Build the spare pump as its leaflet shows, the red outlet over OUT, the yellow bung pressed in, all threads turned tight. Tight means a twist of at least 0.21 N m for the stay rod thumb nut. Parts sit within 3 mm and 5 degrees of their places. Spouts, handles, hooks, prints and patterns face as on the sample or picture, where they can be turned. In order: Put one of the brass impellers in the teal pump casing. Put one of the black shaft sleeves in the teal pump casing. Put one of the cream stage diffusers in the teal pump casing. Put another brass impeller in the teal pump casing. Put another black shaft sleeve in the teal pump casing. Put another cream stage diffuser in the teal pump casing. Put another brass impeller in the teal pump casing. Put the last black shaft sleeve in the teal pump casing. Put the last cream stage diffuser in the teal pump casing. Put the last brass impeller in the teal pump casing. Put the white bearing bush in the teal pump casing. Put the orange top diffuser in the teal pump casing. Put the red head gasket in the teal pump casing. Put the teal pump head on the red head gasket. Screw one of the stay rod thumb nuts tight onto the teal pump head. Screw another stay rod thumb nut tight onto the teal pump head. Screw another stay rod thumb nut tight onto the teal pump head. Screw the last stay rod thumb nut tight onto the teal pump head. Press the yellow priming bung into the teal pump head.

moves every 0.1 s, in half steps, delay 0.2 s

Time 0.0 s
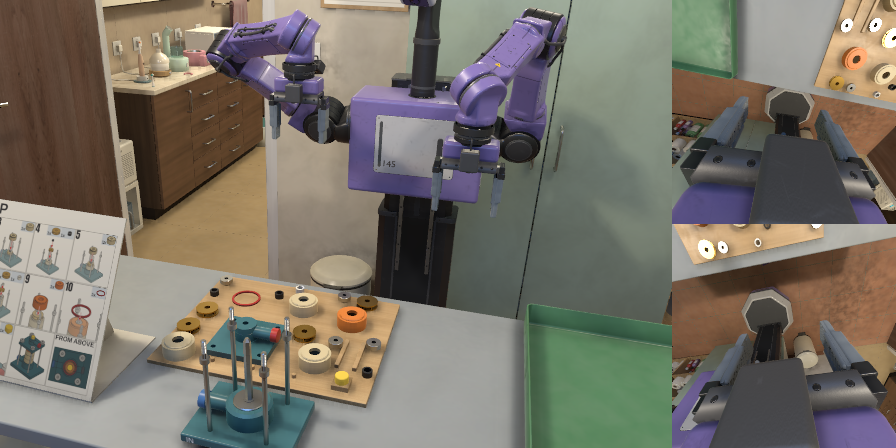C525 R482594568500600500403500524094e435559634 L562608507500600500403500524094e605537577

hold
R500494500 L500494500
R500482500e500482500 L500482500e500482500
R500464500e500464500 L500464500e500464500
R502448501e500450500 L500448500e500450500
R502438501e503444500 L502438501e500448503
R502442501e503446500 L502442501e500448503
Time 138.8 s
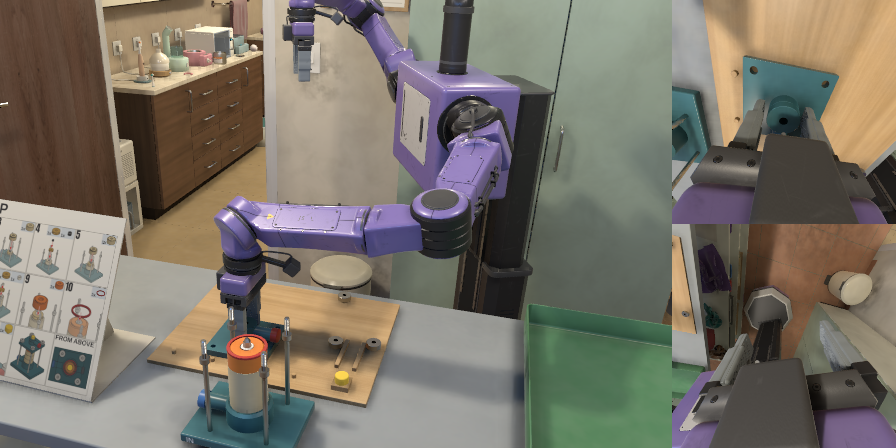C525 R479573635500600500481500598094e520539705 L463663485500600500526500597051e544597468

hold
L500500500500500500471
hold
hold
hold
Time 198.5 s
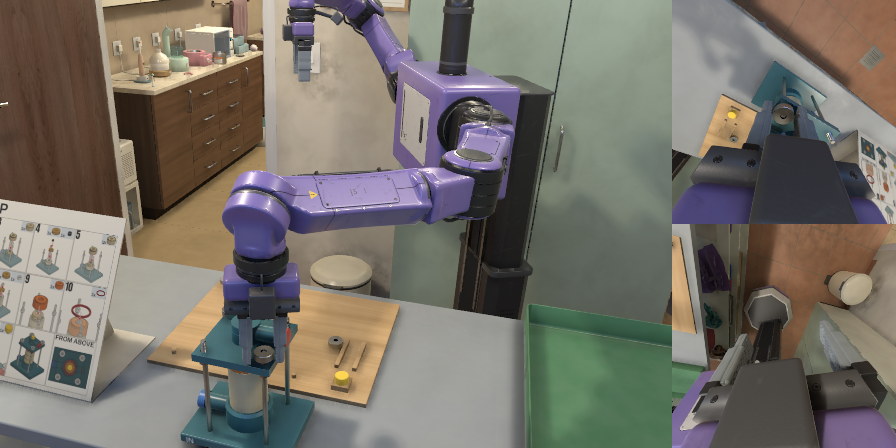C525 R479573635500600500481500598094e520539705 L480628420500600500406500467032e552578463

hold
hold
hold
hold
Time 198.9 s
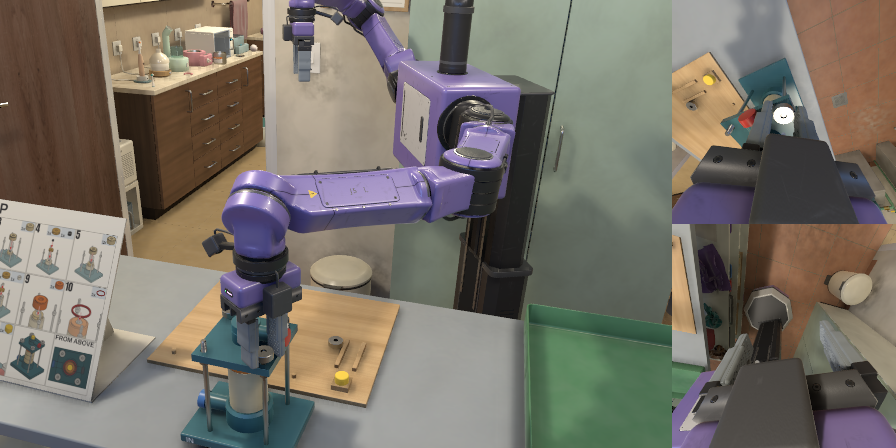C525 R479573635500600500481500598094e520539706 L480628420500600500425500434032e552578463

hold
L500498500500500500468
hold
hold
hold
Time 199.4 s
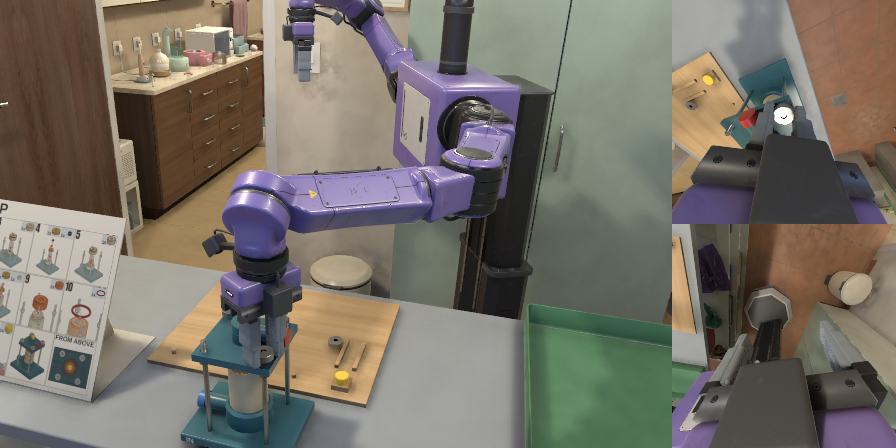C525 R479573635500600500481500598094e520539706 L480628420500600500425500434027e552578463

L500500500500508500500
L500500500500546500500
L500498500500588500500
L500498500500618500500e498508499
L500500500500630500500
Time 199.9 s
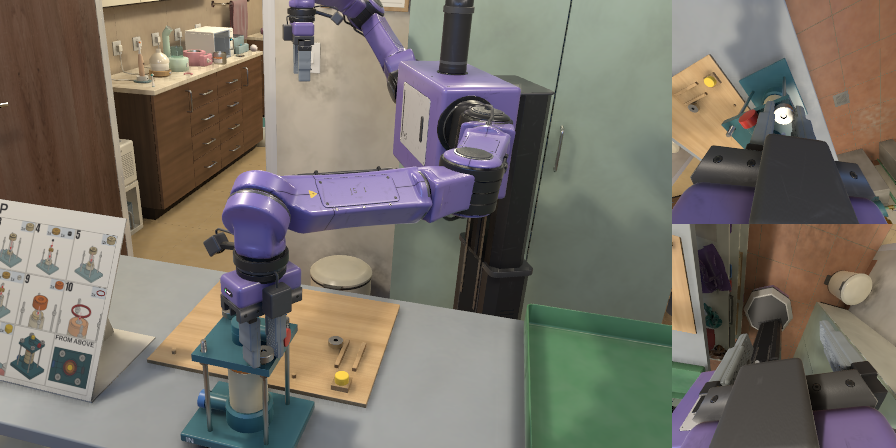C525 R479573635500600500481500598094e520539706 L480628420500600500416500446027e552578463

L500500500500632500500
L500500500500632500500
L500500500500632500500e498508499
L498500499500634500500
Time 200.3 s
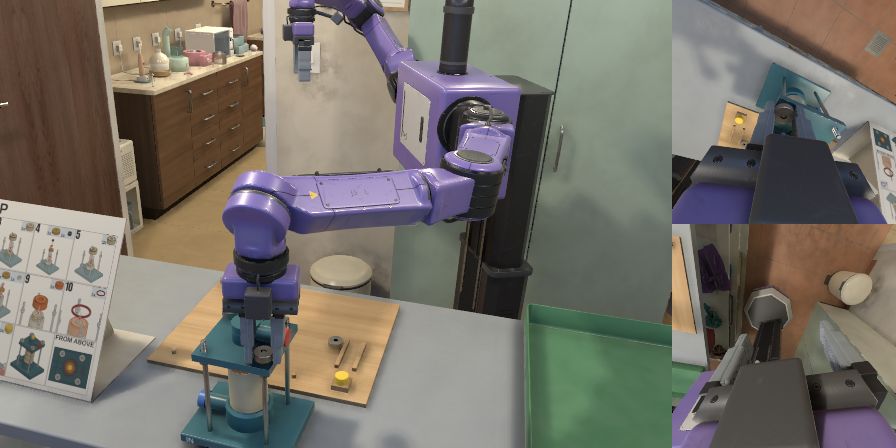C525 R479573635500600500481500598094e520539705 L480628420500600500402500521027e552579463

L497498500500634500500
L497498500499634502500
Re499500502 L497498500499632502500e500510500
L497498500499632502500
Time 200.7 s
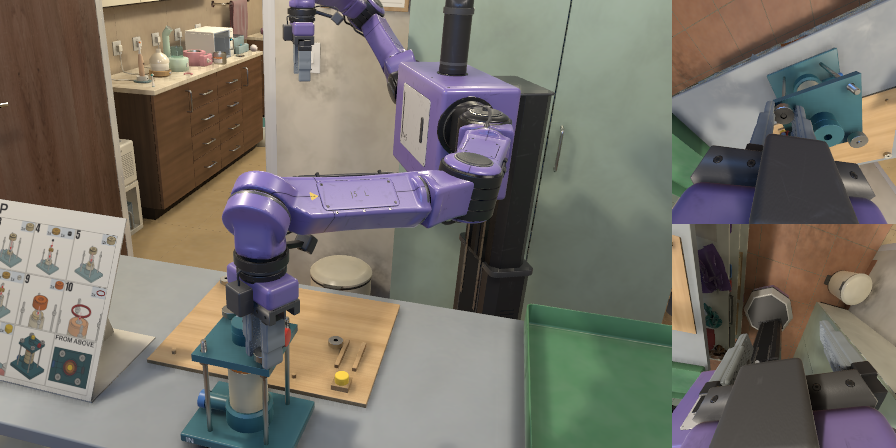C525 R479573635500600500481500598094e520539705 L480628420500600500448500586027e552580463

L497498500500632500500
L499498502499634502500
L499498502499634502500
L499498502499634502500e499510502
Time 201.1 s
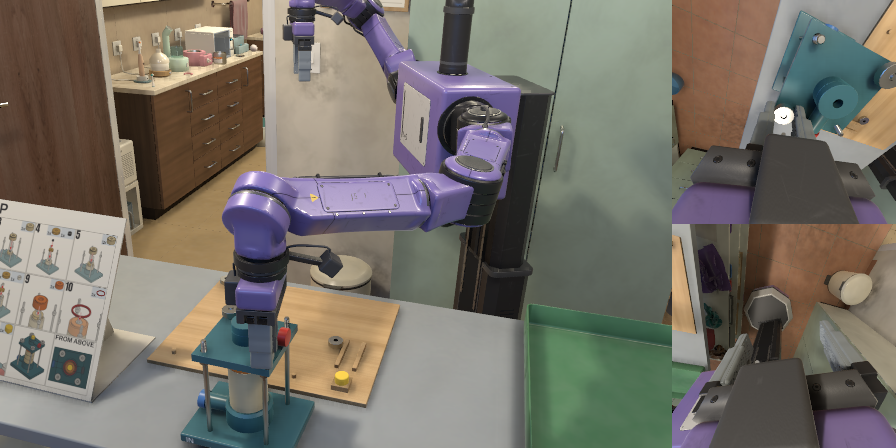C525 R479573635500600500481499598094e519539705 L480628420500600500527499596027e551581463

L499498502500632500500
L499498502500632500500
L499498502499632502500
L499498502499634502500e500508500
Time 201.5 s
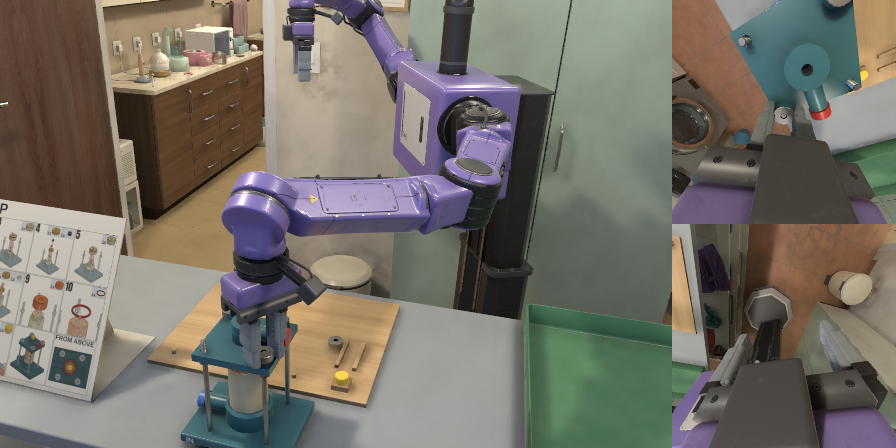C525 R479573634500600501481499598094e519539706 L480628419500600500589500546027e551582463

L499498502500634500500
L499498502500634500500
L499498502499632502500
L499498502499632502500e500512500
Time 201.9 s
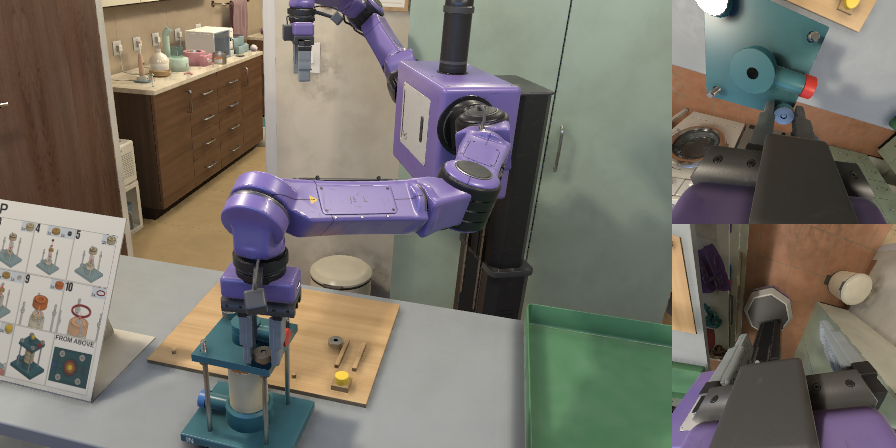C525 R479573634500600500481499598094e519539706 L480628419500600500594500467027e551583463

L499498502500632500500
L500498503500626500500
L500498503500588500500
L500498503500544500500
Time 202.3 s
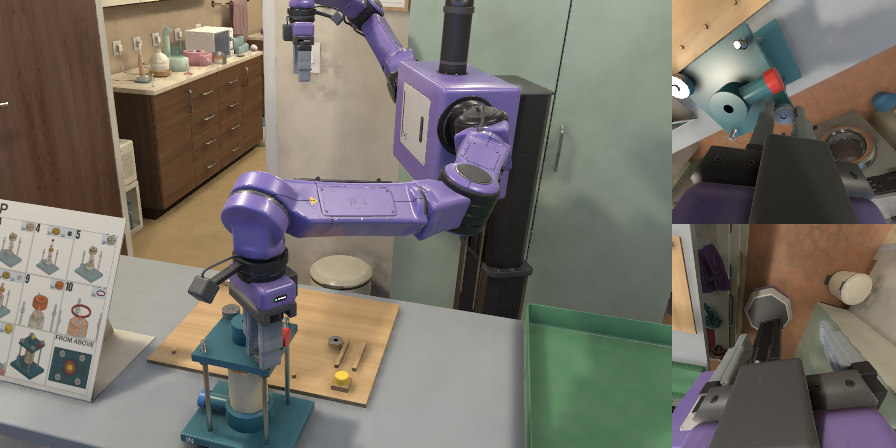C525 R479573635500600500481500598094e519539706 L480628420500600500541500409027e551585463

L499498502500514500500
hold
hold
L499498502500500500510
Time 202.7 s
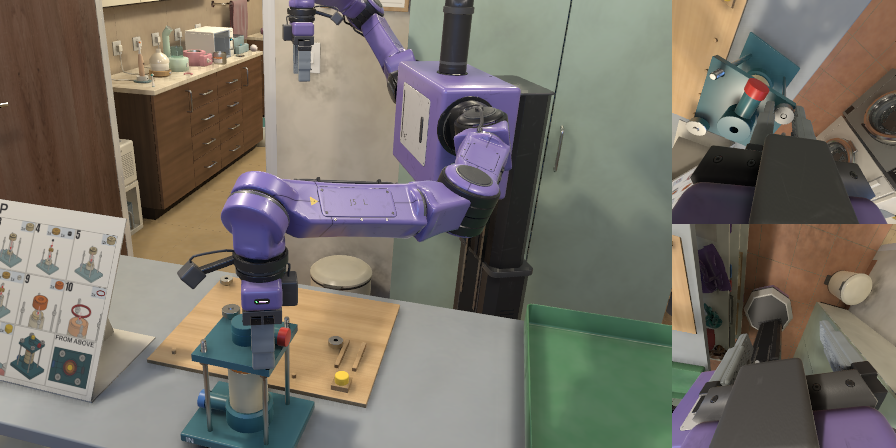C525 R479573634500600500481500598094e519539705 L480628420500600500513500401027e550585463

L502498501500500500506
L502500501500492500500
L503500500500452500500
L500500500500408500500
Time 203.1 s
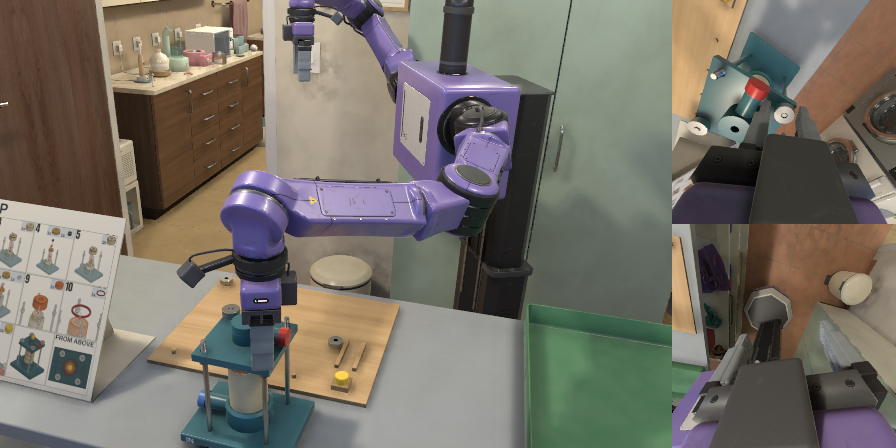C525 R479573635500600500481500598094e519539705 L480628420500600500513500401033e551585463

L500500500500376500500e500496500
L500500500500366500500
L500500500500364500500
L501500498500364500500
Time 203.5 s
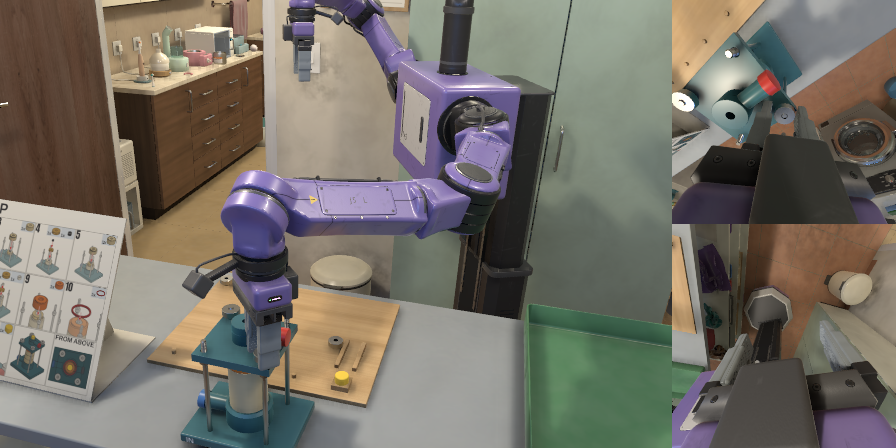C525 R479573635500600500481500598094e519539706 L480628420500600500563500422033e551584463

L501500498500362500500e502498501
L502500501500362500500
L500500500500362500500
L500498500500364500500
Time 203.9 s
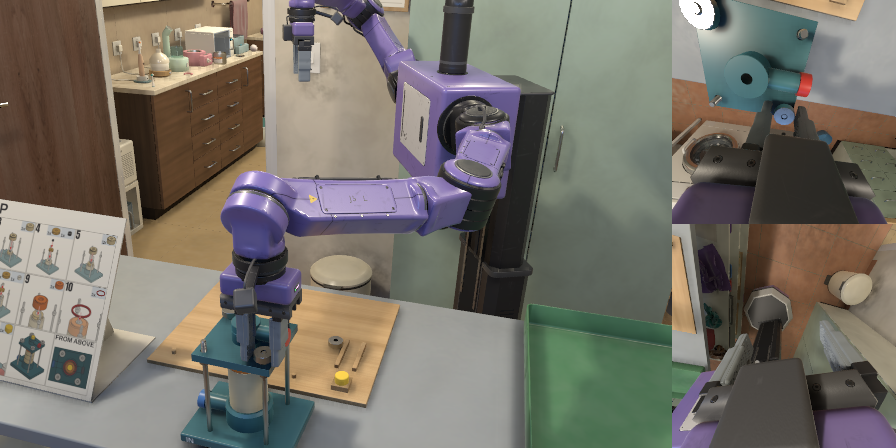C525 R479573635500600500481500598094e519539706 L480628420500600500600500495033e551583463

L500498500500362500500
L500498500500362500500e502496501
L500500500500362500500
L500500500500364500500
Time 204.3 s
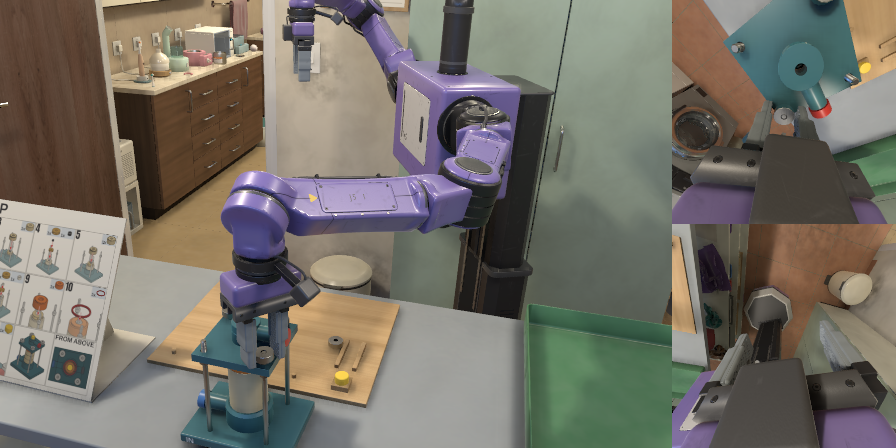C525 R479573635500600500481500598094e519539705 L480628420500600500570500571033e551581463

L500500500500364500500
L502500501500364500500e502496497
L500500503502362501500
L502500501502362501500
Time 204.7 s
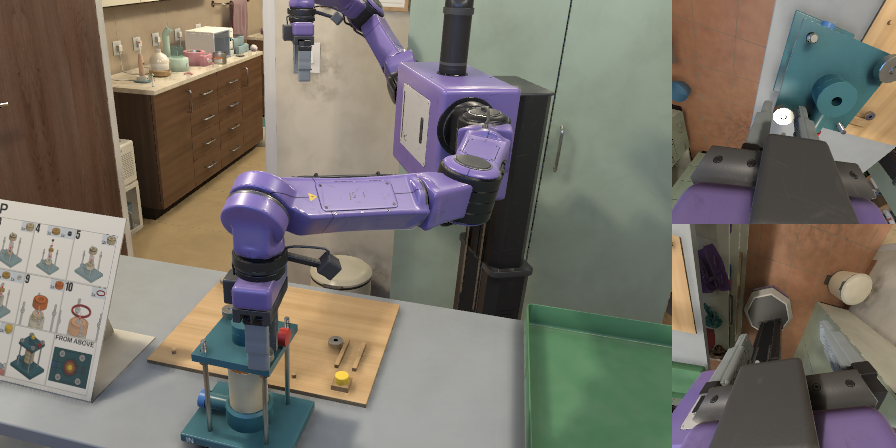C525 R479573635500600500481500598094e519539705 L480628420500600500493500600033e551580463

L500500500500362500500e501496498
L500498500500362500500
L499500502500364500500
L500500500500364500500
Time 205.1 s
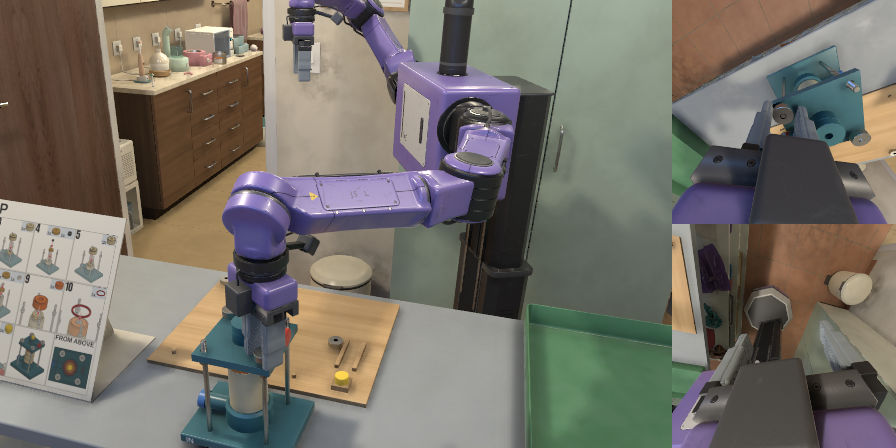C525 R479573635500600500481500598094e519539705 L480628420500600500421500561033e552580463

L500500500500364500500e498496499
L500500500500370500500
L500500500500408500500
hold
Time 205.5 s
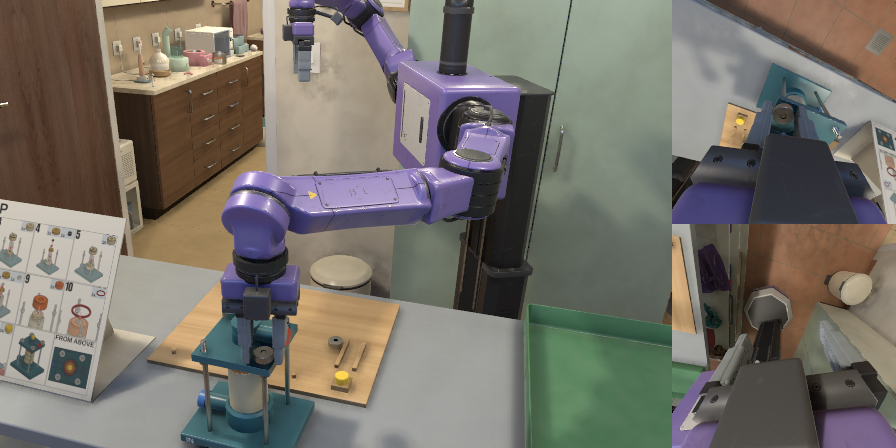C525 R479573635500600500481500598094e519539705 L480628420500600500402500482033e552578463

hold
hold
hold
hold
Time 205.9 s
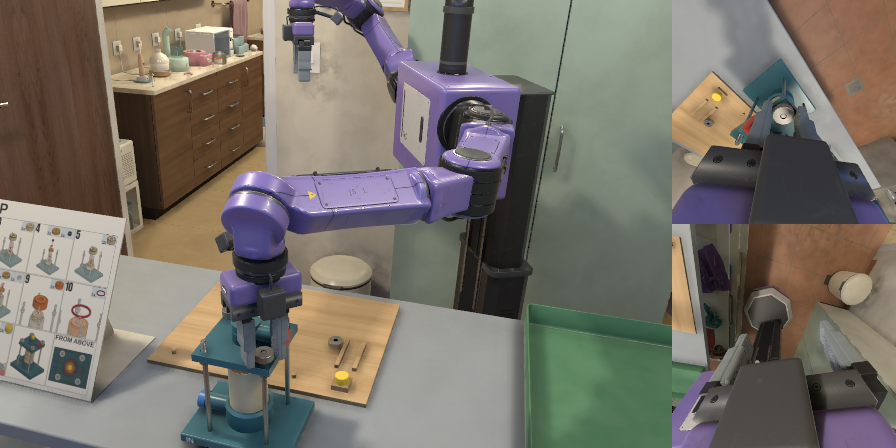C525 R479573635500600500481500598094e519539706 L480628420500600500411500454033e552578463

hold
hold
L502498501
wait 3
L501500498500500500467
hold
L500500500
